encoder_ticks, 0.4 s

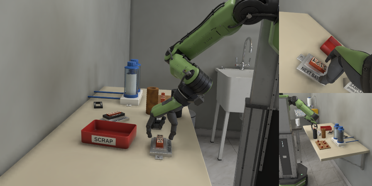R joints -38 48 133 -99 102, 233 -399 38, -7 -4 -100, 27 -96 2, 37, tips 15 11 124, 15 82 126, 6 44 74, -10 40 66. Torso joints 783. Base. Camera 976 -188 376, -90 -36 -24, -37 93 4
1617,2596,3566,922,3210,37,15,11,124,15,82,126,6,44,74,-10,40,66,783,0,0,2048

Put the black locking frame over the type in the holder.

1614,2617,3601,882,3225,37,15,12,124,15,83,126,6,44,73,-10,40,66,783,0,0,2048
